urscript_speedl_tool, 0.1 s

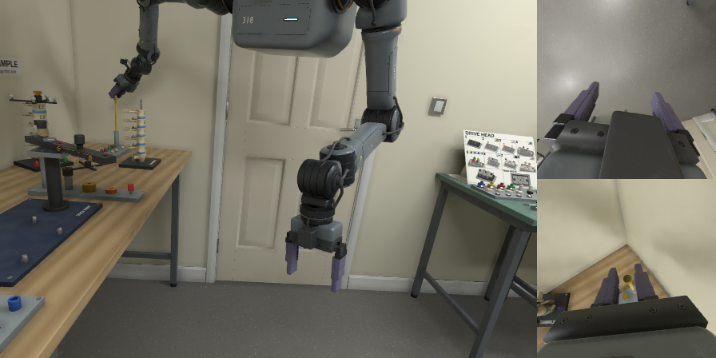R -715 129 1540, -69 67 27, 36 0 93, 30. L 134 371 572, 9 99 -6, -79 11 60, 94. Base. Camera 1213, 3 29 96, 99 -11 0

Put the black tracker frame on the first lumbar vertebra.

speedl(in_tool([-0.004, 0.000, 0.009, 0.00, 0.00, 0.00]), a=5) # right
rq_move(175) # right
speedl(in_tool([0.000, 0.000, 0.000, 0.00, 0.00, 0.00]), a=5) # left
rq_move(0) # left
set_base([0.000, 0.000, 0.00])
